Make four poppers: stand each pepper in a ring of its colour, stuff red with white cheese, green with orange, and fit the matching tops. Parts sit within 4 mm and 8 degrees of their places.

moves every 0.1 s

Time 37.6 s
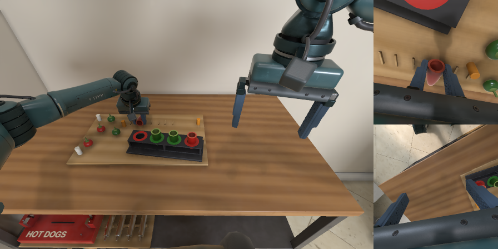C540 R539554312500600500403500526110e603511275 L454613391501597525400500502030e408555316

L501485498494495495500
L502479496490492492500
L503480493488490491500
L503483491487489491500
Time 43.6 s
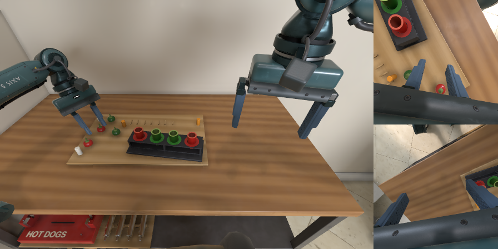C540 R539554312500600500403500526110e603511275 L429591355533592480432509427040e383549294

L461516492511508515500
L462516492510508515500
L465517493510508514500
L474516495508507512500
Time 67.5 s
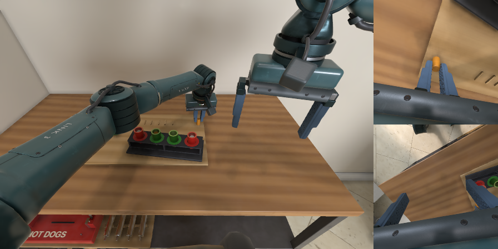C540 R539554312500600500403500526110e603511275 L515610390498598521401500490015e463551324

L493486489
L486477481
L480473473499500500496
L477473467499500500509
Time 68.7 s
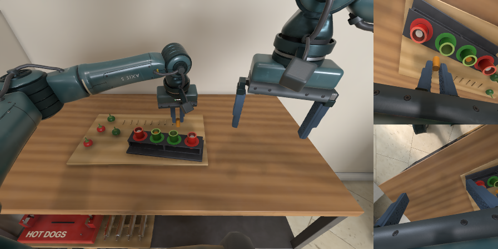C540 R539554312500600500403500526110e603511275 L494587362498598521401500490014e424543324

hold
L496500493
L492500487
L490501486
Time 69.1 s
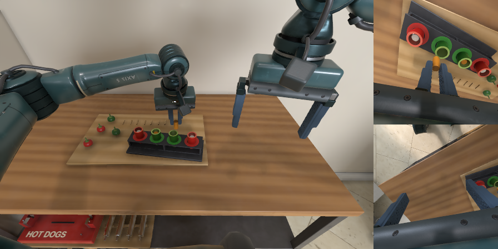C540 R539554312500600500403500526110e603511275 L492587358498598521401500490014e422543323

L492501489
hold
L499500498
hold
hold
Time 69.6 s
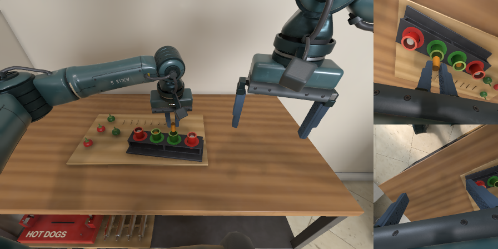C540 R539554312500600500403500526110e603511275 L490587356498598521401500490014e419543322

L499506500
L499512501
L499515500
L500514500
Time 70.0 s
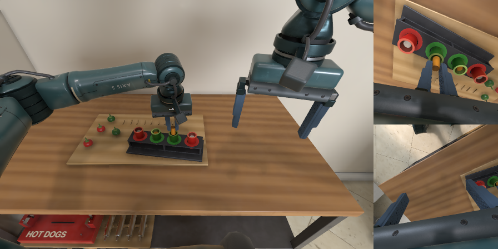C540 R539554312500600500403500526110e603511275 L490591357498598521401500490014e419545322

L500513500
L500511500
hold
L500502500
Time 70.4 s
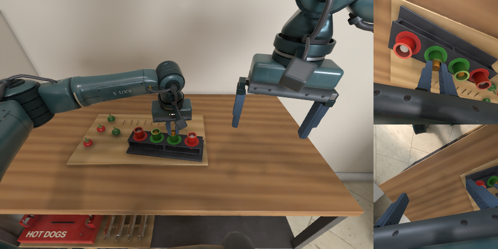C540 R539554312500600500403500526110e603511275 L490595357498598521401500490014e419547322

hold
hold
L500500500500500500531
hold
hold
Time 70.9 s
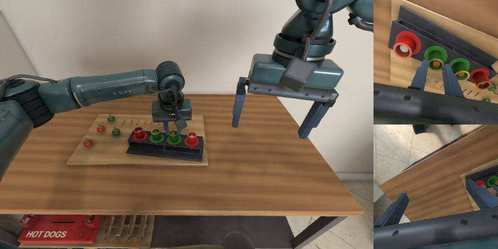C540 R539554312500600500403500526110e603511275 L490595357498598521401500490033e419547322

hold
hold
hold
L496495502499500500500
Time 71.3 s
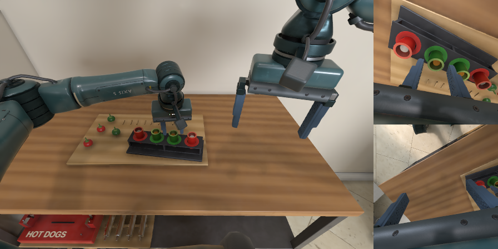C540 R539554312500600500403500526110e603511275 L490595357498598521401500490045e419547322

L489486506
L477484514499500500500
L465492521499500500500
L456502525498500500500
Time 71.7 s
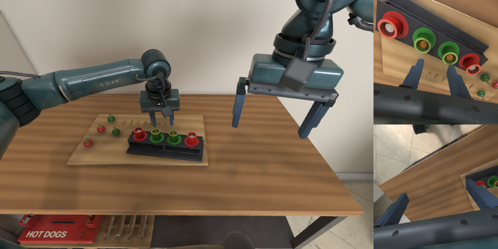C540 R539554312500600500403500526110e603511275 L482591362498598519401500490045e413544320

L453507526
L454508525499500500500
L455508525499500500500
L454507526
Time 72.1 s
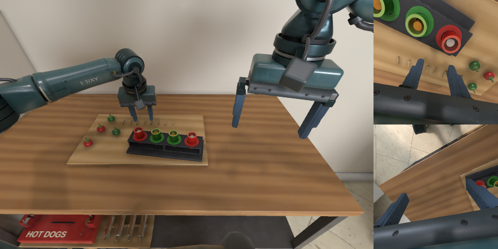C540 R539554312500600500403500526110e603511275 L461594374498599517401500490045e405545315

L454507526499500500500
L454507526
L454508526499499500500
L454508526499499500500
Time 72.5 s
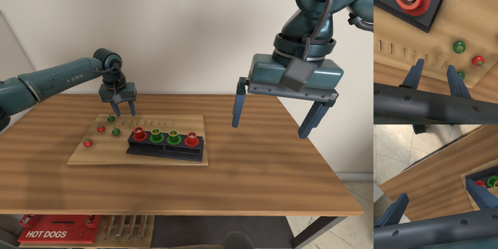C540 R539554312500600500403500526110e603511275 L442597385499599514401500489045e401546313

L454507526499500500500
L457507524
L460508522499500501500
L469509518
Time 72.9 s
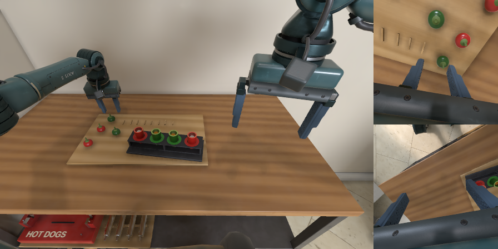C540 R539554312500600500403500526110e603511275 L425601395499599512401500489045e404547315

L479510513
L489508507
hold
hold
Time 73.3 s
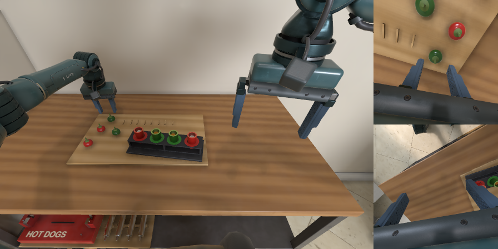C540 R539554312500600500403500526110e603511275 L421603398499599512401500490045e407548317

L500500500
hold
L500504500
L500511500
L501517500
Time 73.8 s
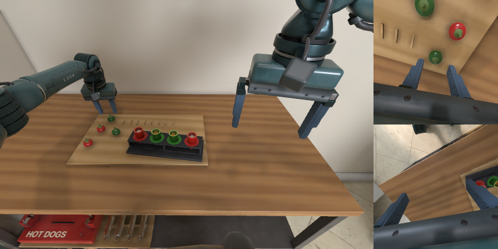C540 R539554312500600500403500526110e603511275 L421605398499599513401500489045e407548317

L501518500
L501517500
L500514500
L500509500
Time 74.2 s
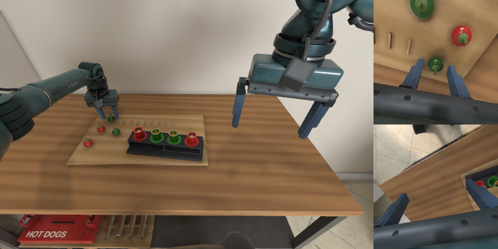C540 R539554312500600500403500526110e603511275 L421612398499599512401500489045e408551317

L500504500
L500501500
hold
hold
L500500500500500500484
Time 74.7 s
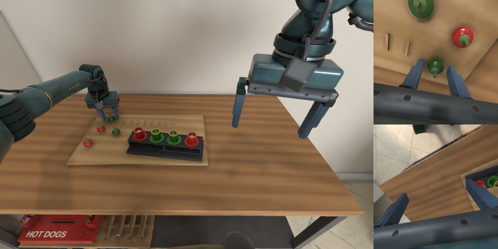C540 R539554312500600500403500526110e603511275 L421613398499599512401500489045e409552317

hold
hold
hold
hold
hold
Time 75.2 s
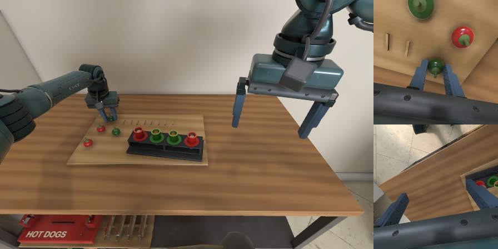C540 R539554312500600500403500526110e603511275 L421613398499599512401500489031e409552317

L504494498
L511483494
L522476488
L534477481
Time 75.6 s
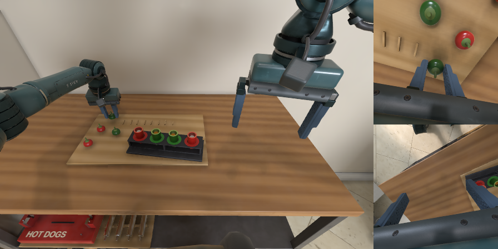C540 R539554312500600500403500526110e603511275 L424609396499599513401500489031e405550315

L543481476499500500500
L545485474
L546486474499500499500
L546487474
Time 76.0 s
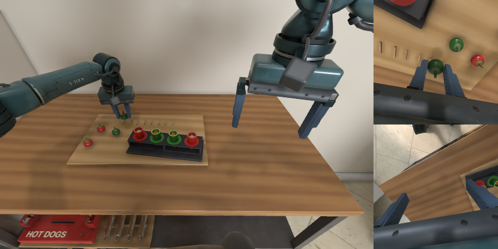C540 R539554312500600500403500526110e603511275 L441601386498599513401499489031e403547314

L547486474e505493504
L547487474
L546487474
L546487474
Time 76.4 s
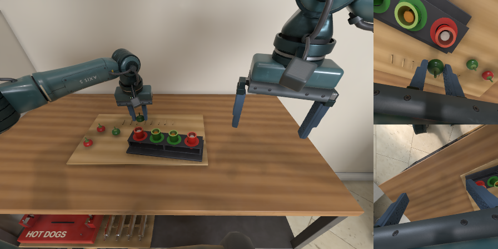C540 R539553312500600500403500526110e603511275 L462595374498599513401500489031e406545316

L546486474
L546486474
L544489474
L541493476499500499500
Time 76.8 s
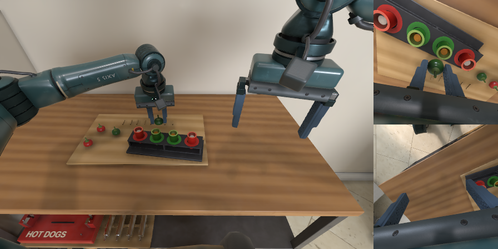C540 R539553312500600500403500526110e603511275 L480589362498599513401500489031e414544320

L534499481
L523506487
L512509493
hold
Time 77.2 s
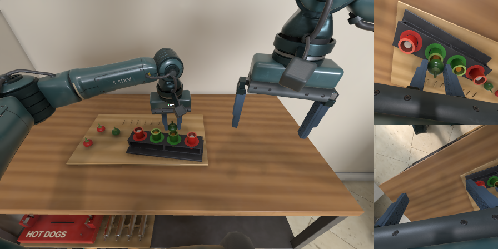C540 R539553312500600500403500526110e603511275 L490591356499599512401500489031e420545323

hold
hold
L499506500
L499512500
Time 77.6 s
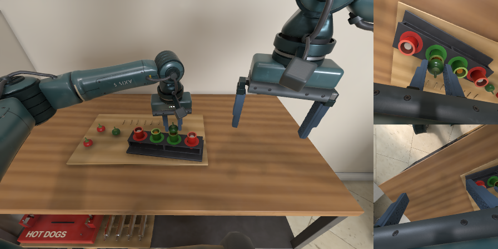C540 R539553312500600500403500526110e603511275 L490592356499599512401501489031e420545323

L499513500
L499509500
L500505500
hold
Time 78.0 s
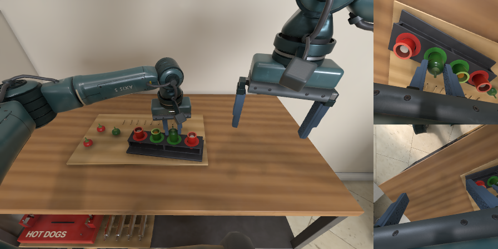C540 R539553312500600500403500526110e603511275 L490596356499599512401501489031e420547322

L500501500
hold
L500501500500500500514
hold
hold
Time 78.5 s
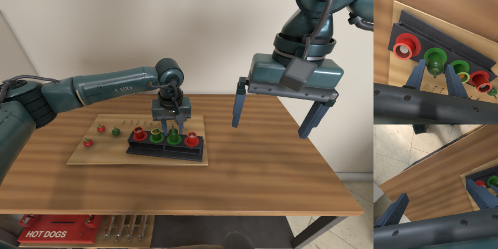C540 R539553312500600500403500526110e603511275 L490596356499599512401501489043e420547322

hold
L500497500
L500484500
L498470501499500500500
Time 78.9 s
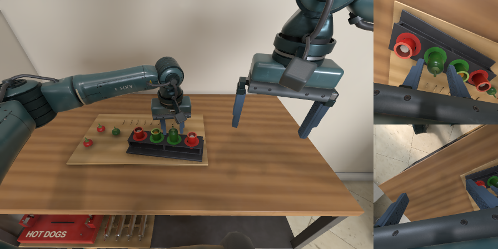C540 R539553312500600500403500526110e603511275 L490594356499599512401500489045e420546322

L488464505497500500500
L475468509497500500500
L462487513497500500500
L454507515498500500500
